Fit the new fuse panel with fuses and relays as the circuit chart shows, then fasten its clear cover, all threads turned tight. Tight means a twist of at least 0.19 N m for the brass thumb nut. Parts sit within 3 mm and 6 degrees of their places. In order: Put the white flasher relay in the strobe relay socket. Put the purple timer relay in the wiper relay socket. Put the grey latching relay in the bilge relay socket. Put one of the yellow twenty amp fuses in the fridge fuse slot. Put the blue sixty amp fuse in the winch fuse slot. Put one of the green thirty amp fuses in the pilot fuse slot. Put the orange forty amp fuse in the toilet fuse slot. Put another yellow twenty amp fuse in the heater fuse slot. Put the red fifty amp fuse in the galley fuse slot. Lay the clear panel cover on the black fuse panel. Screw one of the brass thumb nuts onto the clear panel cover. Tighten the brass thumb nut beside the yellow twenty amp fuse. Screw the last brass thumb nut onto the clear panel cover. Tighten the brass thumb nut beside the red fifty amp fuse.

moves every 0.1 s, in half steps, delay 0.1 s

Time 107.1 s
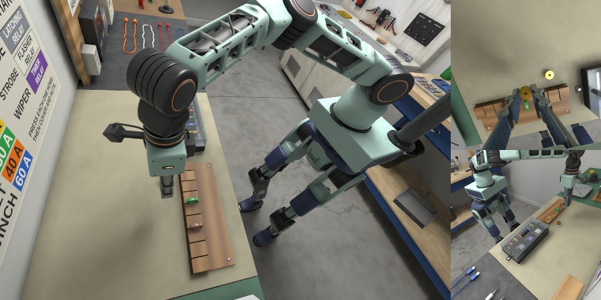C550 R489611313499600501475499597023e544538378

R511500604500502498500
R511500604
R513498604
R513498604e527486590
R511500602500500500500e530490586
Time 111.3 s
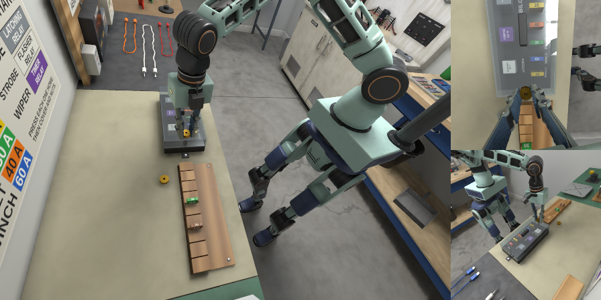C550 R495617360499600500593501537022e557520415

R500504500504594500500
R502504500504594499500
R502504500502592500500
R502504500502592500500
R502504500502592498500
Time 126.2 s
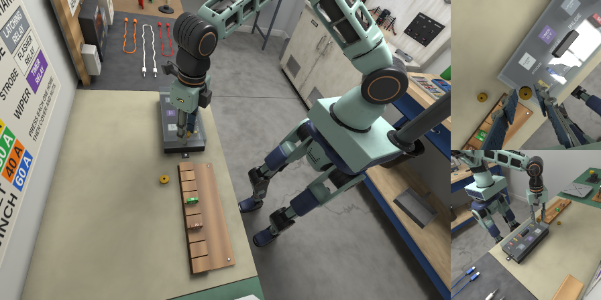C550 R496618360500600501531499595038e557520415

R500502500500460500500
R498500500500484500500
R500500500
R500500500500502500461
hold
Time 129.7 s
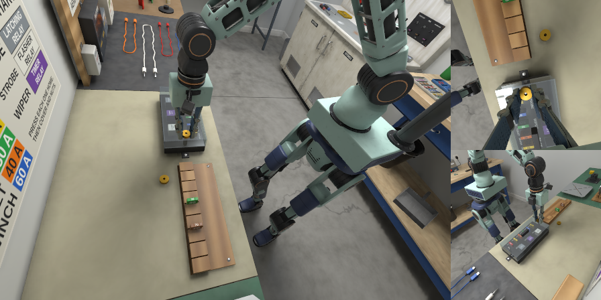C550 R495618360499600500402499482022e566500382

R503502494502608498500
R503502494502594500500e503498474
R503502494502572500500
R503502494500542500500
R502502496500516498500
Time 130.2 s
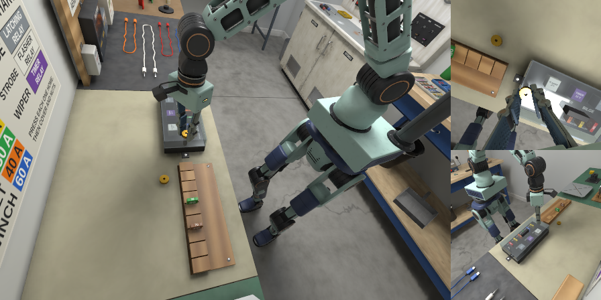C550 R495618360499600501424499565022e567499375

hold
hold
R503502494500500500517
hold
R502502496500498498500
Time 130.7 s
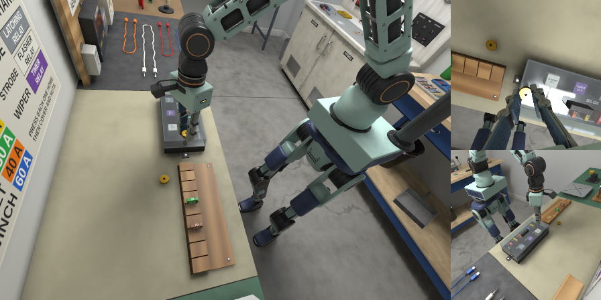C550 R496618360499600501430499571023e567499374

R500502500
hold
hold
R500502500500494500500
R500502500500480500500
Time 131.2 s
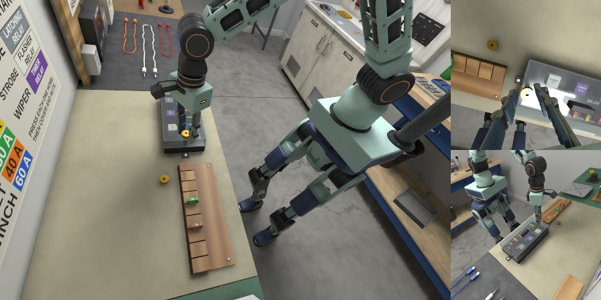C550 R496618360500600501430499571039e567499374

R500502500500460500500
R500502500498430500500
R500502500498404498500
R500502500498394498500
R500502498498394500500e492506535
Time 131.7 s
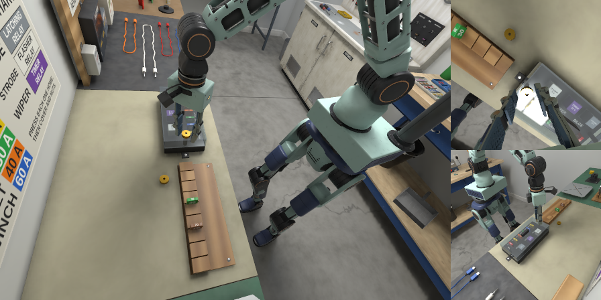C550 R496618360499600501404499529039e566500378

R502502498498392500500
R500502500498394498500
R500502500498394498500
R500502500498394498500e490512535
R502502500500394498500
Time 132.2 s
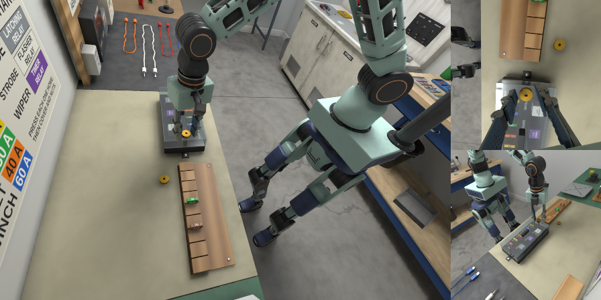C550 R496618360499600501424500435039e565501386

R500502500500394500500
R500502500498394498500e490514535
R500500502498396498500
R498500502498394500500
R500500498498396500500e492520533
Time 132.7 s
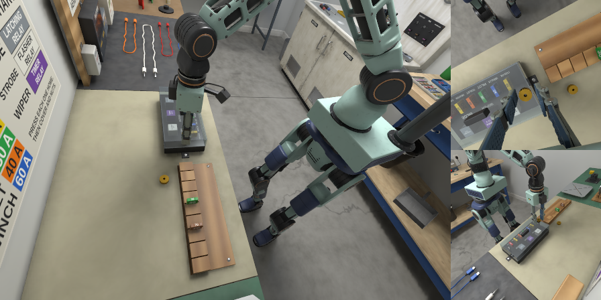C550 R496618360499600501514501401039e562504395

R500500498498396498500
R500500502500394498500
R500502500500394500500
R500502500498394500500e490522533
R500500500498396500500
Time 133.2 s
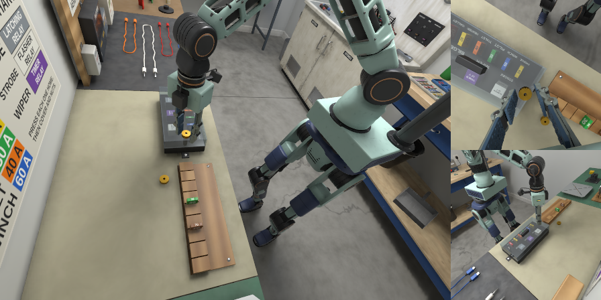C550 R496618360500600501590501457039e561509403

R500500502498396500500
R500500498498394500500e491526527
R500500500500402498500
R498500500500422500500
R500500500500446500500
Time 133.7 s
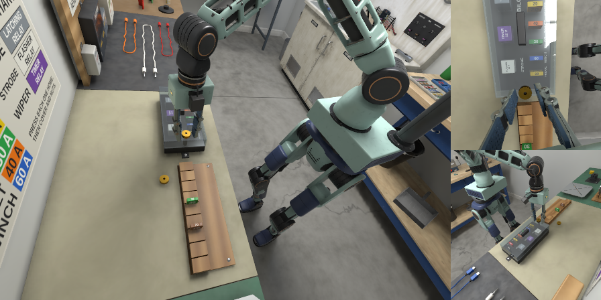C550 R496618360500600501586500551039e558515411

R500500500500474500500
R500502500500494500500
hold
R500500500500500500461
R500500500
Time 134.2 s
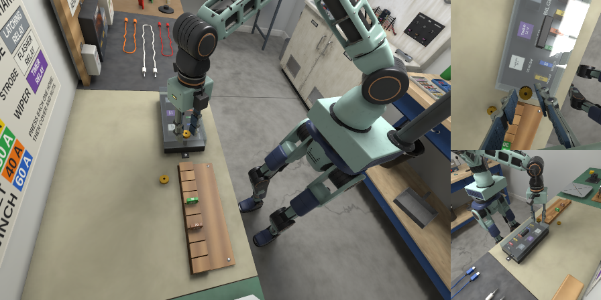C550 R496618360499600501571500571039e558517412

hold
hold
hold
hold
R500500500500510500500
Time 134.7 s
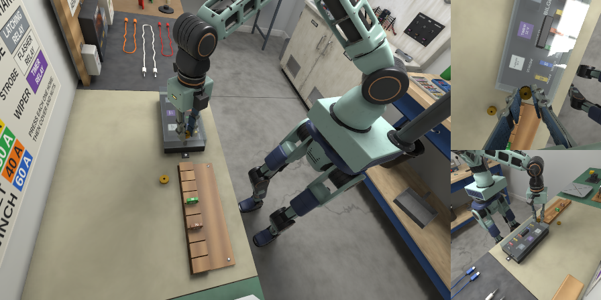C550 R496618360499600501571500571023e558517412

R500500500500540500500e502496496
R500500500500568500500
R502500500500588500500
R502500500502598500500
R502500500502602500500e507478477
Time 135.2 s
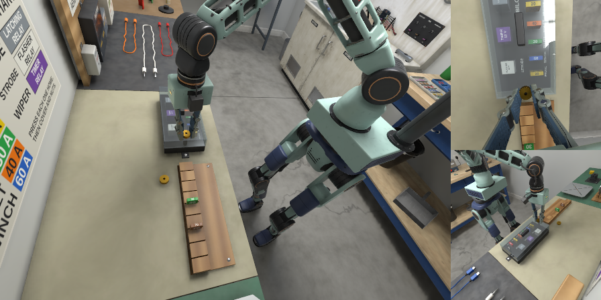C550 R496618360500600501595500533022e559514409

R502500500502602500500
R502500500502602500500
R504500500502602500500
R504500500502602500500e507482473
R504500499504602500500
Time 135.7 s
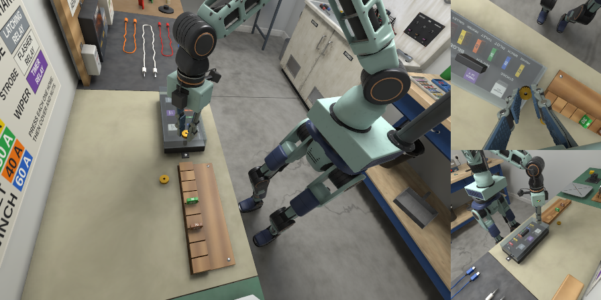C550 R495618360499600500581501441022e561508402

R504500499504602500500
R504500499502602500500
R504500499502604500500e508486471
R504500499502600500500
R504502497502602498500
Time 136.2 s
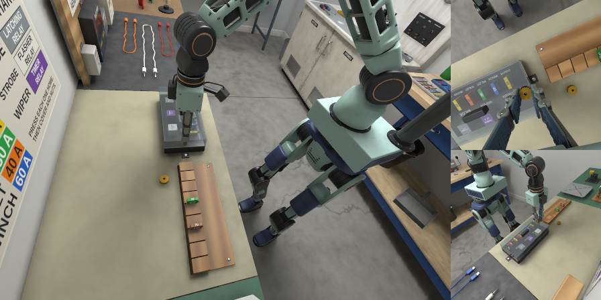C550 R495618360499600500498500400022e563504395

R504502497502602498500
R504502497502602498500
R504502497504600499500e506492468
R505502495504602499500
R505502495502604498500
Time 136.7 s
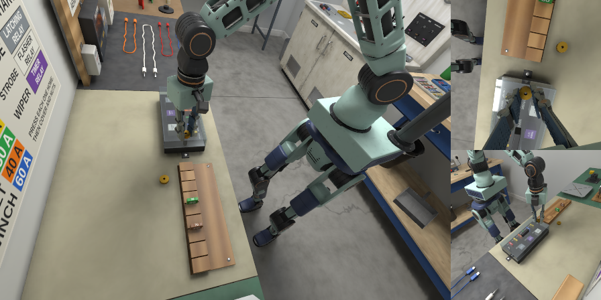C550 R495618360499600500417499444022e565501386

R505502495502600500500
R505502495502602500500
R503502494502602498500e505500472
R503502494502594498500
R503502494500576500500
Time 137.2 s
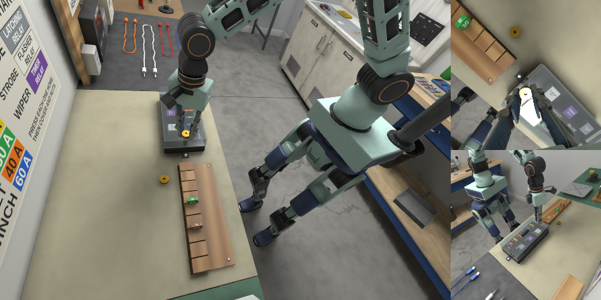C550 R495618360499600501407499536022e566500378

R503502494500554500500
R503502494500526500500
hold
hold
R500500500500500500500
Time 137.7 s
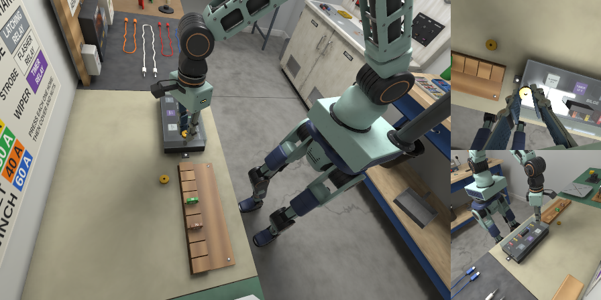C550 R496618360499600501430499571022e567499374

hold
hold
hold
R500500498500498500517
hold
hold
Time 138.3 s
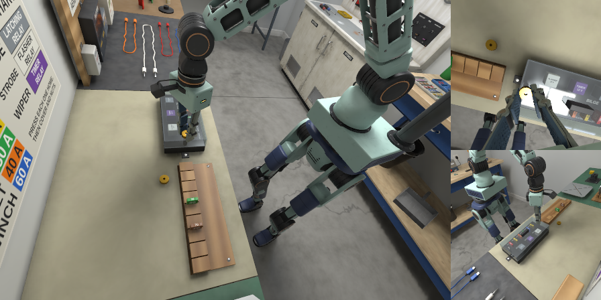C550 R496618360499600501430499571026e567499374

hold
R500502502500498500500
R500504500500484500500
R502504498500464498500
R502506496500436498500
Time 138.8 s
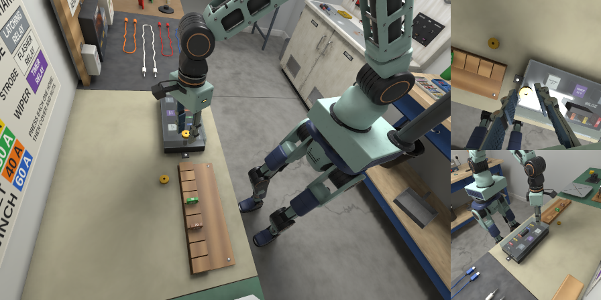C550 R496618360499600501424499565039e567499375

R500506498500408498500
R500506498498394498500
R500506498498394498500e489506539
R502506500498394498500
R502506500498394498500
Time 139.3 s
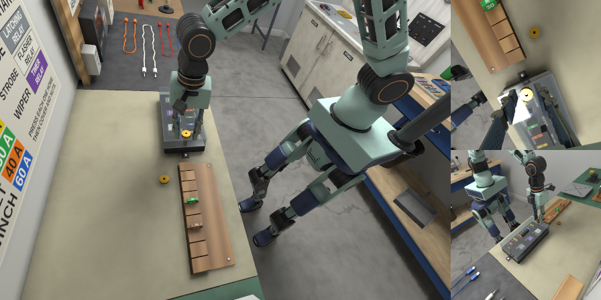C550 R496618360499600501401499483040e566500381

R502506498498392498500
R502504498498392498500
R502504500498394498500e490514535
R500504500498394498500
R502504500500392498500
